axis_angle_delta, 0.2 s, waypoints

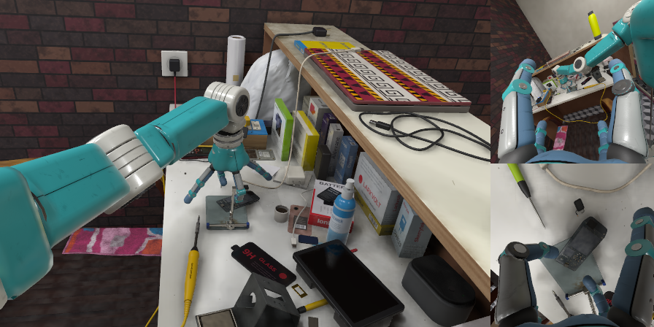R 571 -543 34, 1 -8 -100, -95 -30 1, 52, tips 0 -33 114, 96 0 108, 0 32 112, -96 0 109. L 339 61 345, 8 -99 -7, -95 -10 31, 126, tips 0 73 123, 73 0 123, 0 -73 123, -73 0 123. Camera -131 -443 528, 85 -16 -51, -14 -99 7

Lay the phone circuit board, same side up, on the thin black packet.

right position: 0.0 -0.5 -0.1; rotation: -0.12 0.02 0.99 4.0; gripper: 4.1; thumb: 0.0 0.5 0.0; index: -0.2 0.0 0.2; middle: 0.0 -1.0 -0.4; ring: 0.2 0.0 0.2
left position: 0.0 0.0 0.0
